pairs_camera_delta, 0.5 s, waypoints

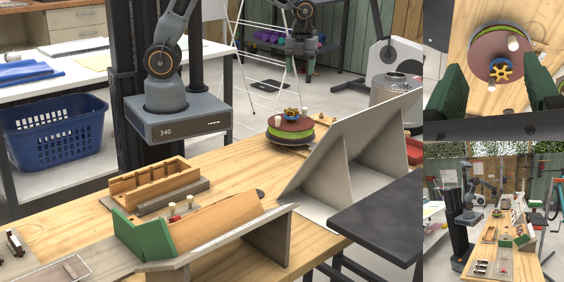R 286 -233 1499, 2 91 41, 93 13 -35, 60. Base. Camera 630, -2 -91 -41

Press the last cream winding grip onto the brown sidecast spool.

done
